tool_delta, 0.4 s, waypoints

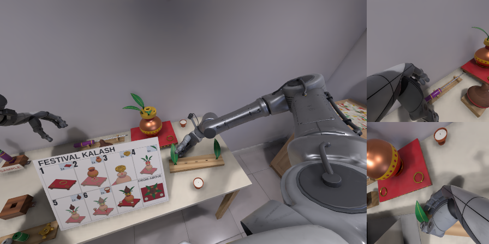R -32 603 438, -71 41 -58, -1 81 58, 26, tips 15 29 134, 25 72 135, 6 71 135, -11 71 132. L -589 473 456, 38 92 -5, 7 -8 -99, 79, tips 11 -3 134, 25 -98 136, 6 -99 135, -12 -99 131. Base. Head -26 42. Camera 1398, 0 67 74, 100 0 0

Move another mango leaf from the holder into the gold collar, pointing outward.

R506499509500499502487t501507501i500494500m500495500r500493500 L500500500500500500499t500500500i500500500m500500500r500500500 B500500500 E501500
